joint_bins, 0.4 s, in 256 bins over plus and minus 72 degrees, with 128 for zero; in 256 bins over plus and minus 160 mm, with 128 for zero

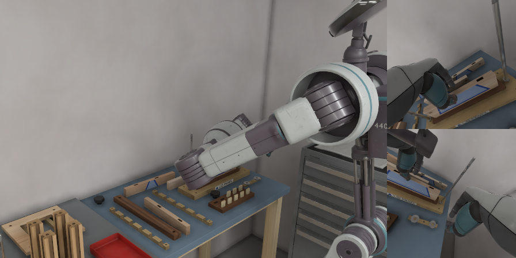R joints 101 67 -124 131 27 -64 98, 520 -284 155, 0 1 -100, 98 -19 0, 7, tips 21 38 154, 24 78 155, 9 54 92. L joints 62 21 -77 104 12 -85 76, 657 -92 134, 13 0 -99, -99 0 -13, 22, tips 21 -37 153, 29 -79 154, 6 -80 154. Torso joints 556. Base. Camera -468 1262 894, 65 -68 -33, -72 -70 3

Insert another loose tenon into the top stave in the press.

126 125 128 128 126 126 131 15 128 128 128 128 128 128 128 128 128 131 130 132 146 133 110 130 66 128 129 128 128 128 128 128 128 128 128 128 128 128
